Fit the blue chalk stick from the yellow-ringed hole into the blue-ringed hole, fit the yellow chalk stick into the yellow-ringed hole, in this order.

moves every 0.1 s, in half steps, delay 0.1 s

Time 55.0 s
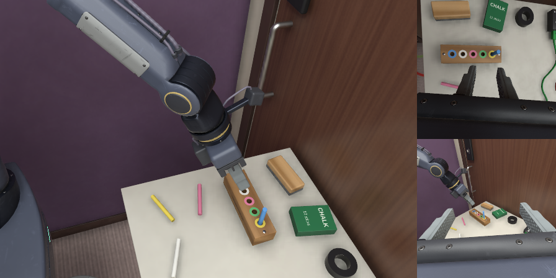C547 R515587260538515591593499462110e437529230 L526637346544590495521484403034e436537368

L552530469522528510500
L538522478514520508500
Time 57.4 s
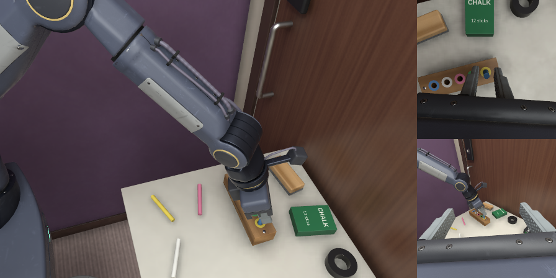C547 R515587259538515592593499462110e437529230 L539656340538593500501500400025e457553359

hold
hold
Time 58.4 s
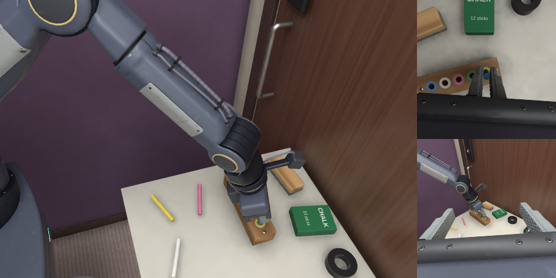C547 R515587259538515592593499462110e437529230 L539657340538593500501500400010e458554359

hold
hold
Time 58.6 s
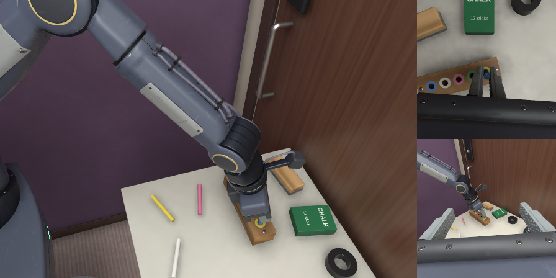C547 R515587259538514592593499462110e437529230 L539657340538593500501500400009e458554359

L497500501
L497500501500500500497
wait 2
L497482501
L497466501
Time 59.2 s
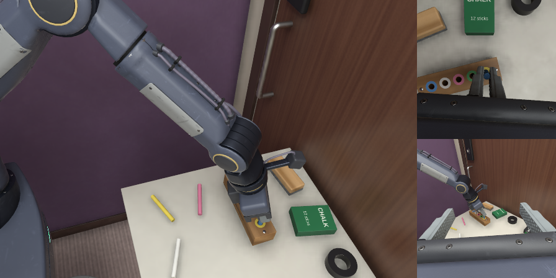C547 R515587259538515592593499462110e437529230 L539657340538593500501500400009e458554359

L498450503
L495450509
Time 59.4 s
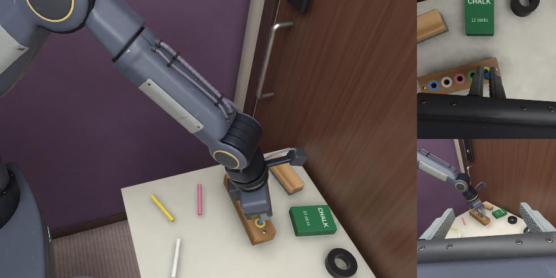C547 R515587259538515592593499462110e437529230 L539653340537593500501500400009e456552360

L486466533
L479482559
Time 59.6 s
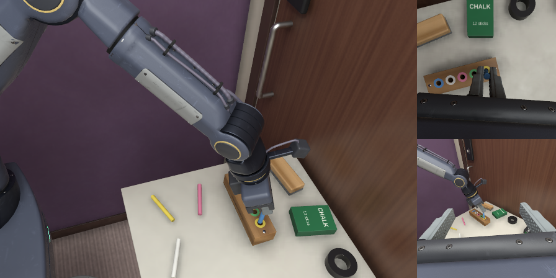C547 R515587259538514592593499462110e437529230 L539649341538593500501500400009e455551360

L472496576
L472498576
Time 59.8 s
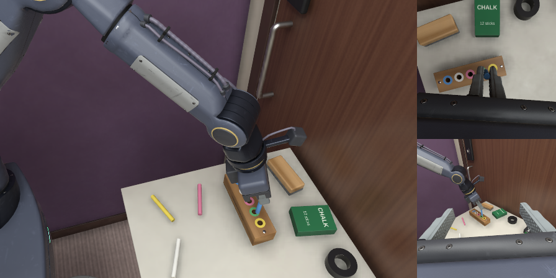C547 R515587259538514592593499462110e437529230 L536647349538593500501500400009e451548367

L470498575
L473500570
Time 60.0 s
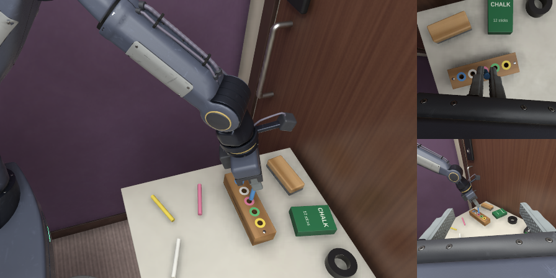C547 R515587260538515592593499462110e437529230 L534647356538593500501500400009e448547372

L478506556
L487514536
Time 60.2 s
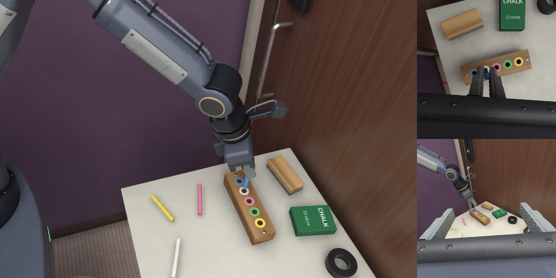C547 R515587260538514592593499462110e437529230 L532647362538593500501500400009e447547374

L493510517
hold
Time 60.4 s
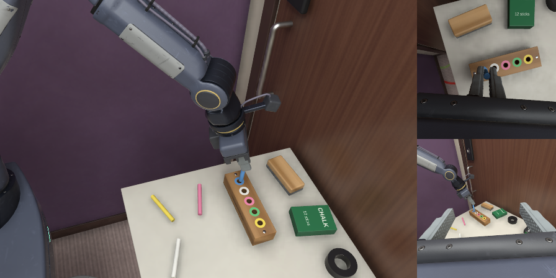C547 R515587260538515592593499462110e437529230 L530648366538593500501500400009e446547376

L497500501
hold
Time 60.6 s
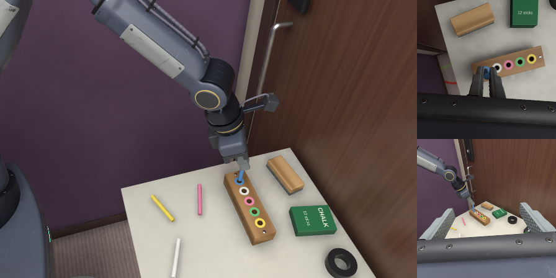C547 R515587260538515592593499462110e437529230 L530649367538593500501500400009e446547377

hold
hold
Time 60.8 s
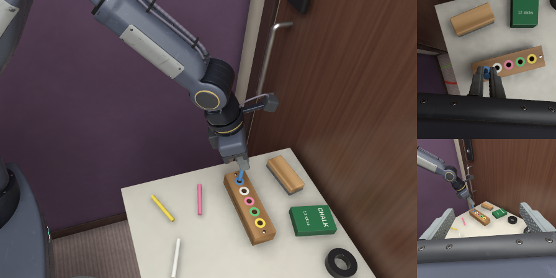C547 R515587260538515592593499462110e437529230 L530649367538593500501500400009e446547377

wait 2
L497500501
L499502502
L499504502
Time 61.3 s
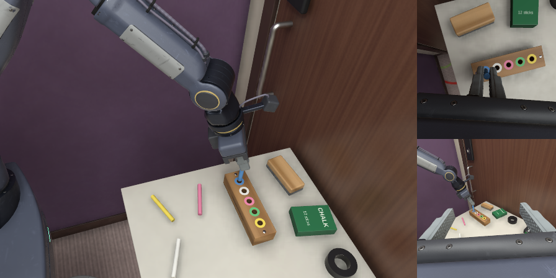C547 R515587260538515592593499462110e437529230 L530649367538593500501500400009e447547377

L497504501
L497506501
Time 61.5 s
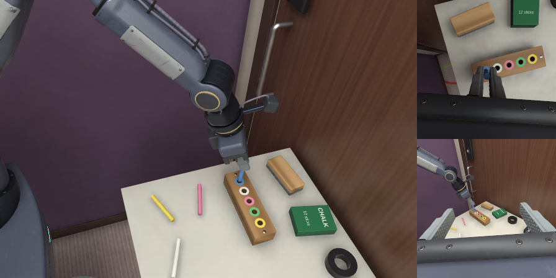C547 R515587260538515592593499462110e437529230 L530650367538593500501500400009e447547377

L497508501
L497512501
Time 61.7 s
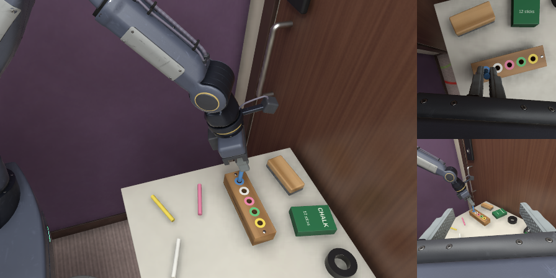C547 R515587260538515592593499462110e437529230 L530651367538593500501500400009e447548376

L497514501
L498516499
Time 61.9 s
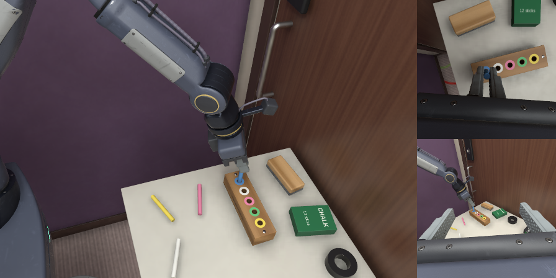C547 R515587260538515592593499462110e437529230 L530652367538593500501500400009e448548376

L497518501
L497516501
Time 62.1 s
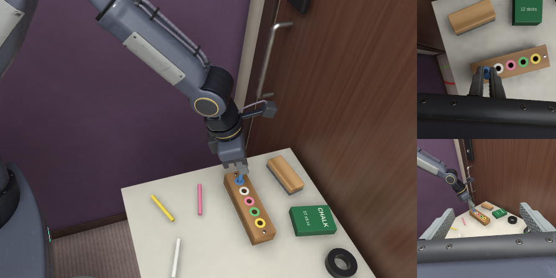C547 R515587260538515592593499462110e437529230 L530654367538593500501500400009e449549376

L499512502
L497508501
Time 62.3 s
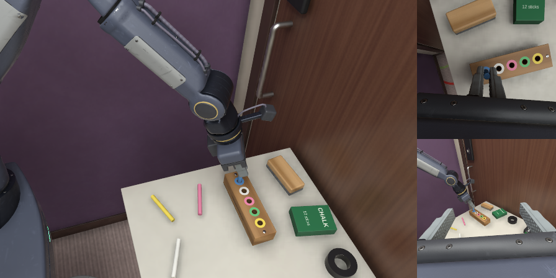C547 R515587260538515592593499462110e437529230 L530656367538593500501500400009e450550376

L497506501
hold
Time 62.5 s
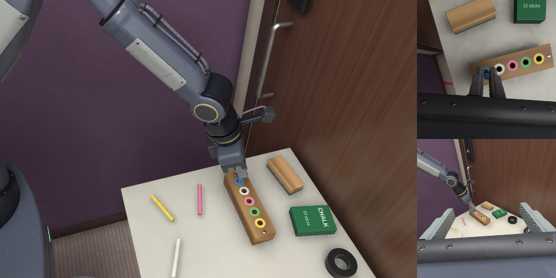C547 R515587260538515592593499462110e437529230 L530657367538593500501500400009e450550376

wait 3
L497500501500500500515
hold
hold
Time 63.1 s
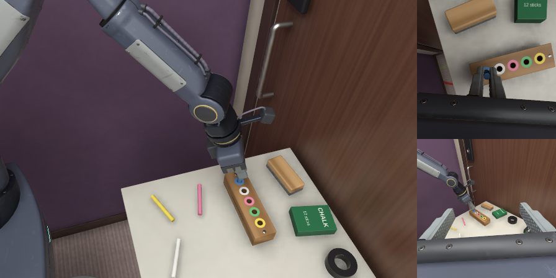C547 R515587260538515592593499462110e437529230 L530657367538593500501500400009e450550376

hold
hold
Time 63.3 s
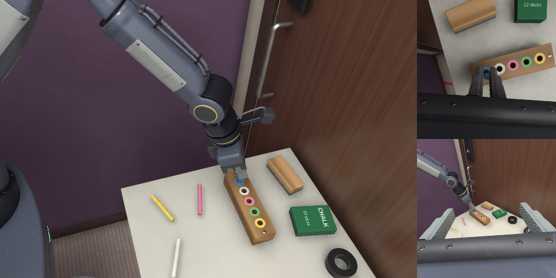C547 R515587260538515592593499462110e437529230 L530657367538593500501500400017e450550376

L500498500
hold
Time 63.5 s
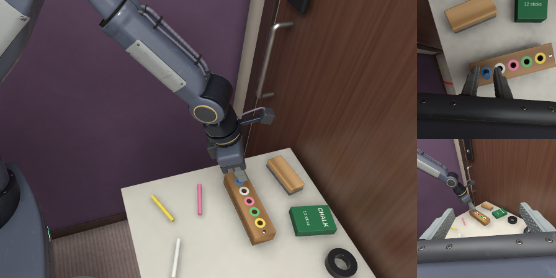C547 R515587260538515592593499462110e437529230 L530657367537593500501500400024e450550376

hold
hold
L493480501
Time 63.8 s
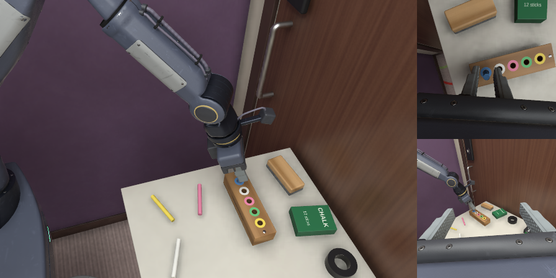C547 R515587260538515592593499462110e437529230 L530657367537593500501500400024e450550376

L488460500498500499503
L482442499497496498500
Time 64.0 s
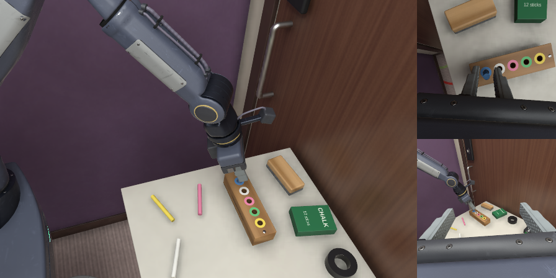C547 R515587260538515592593499462110e437529230 L530656367537593500501500400024e450550376

L478436499493488501505
L469456494483468502500
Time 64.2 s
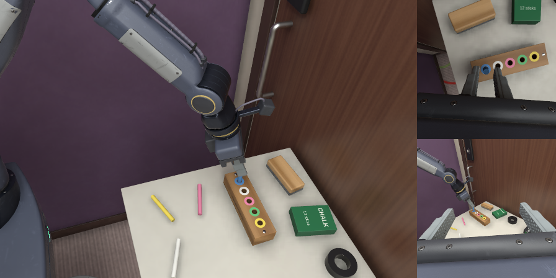C547 R515587260538515592593499462110e437529230 L528649367538592500503498400024e443545377

L462482490470450504508
L457500490467440507500
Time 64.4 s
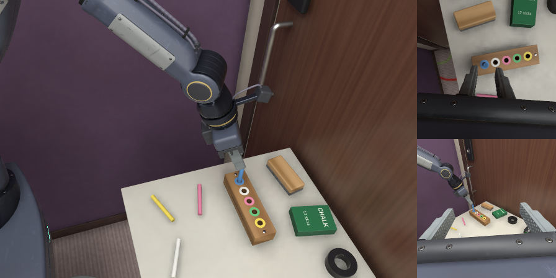C547 R515587260538514592593499462110e437529230 L525645366538593499512494401029e441543377

L457504490465438506500
L457506487466438508500
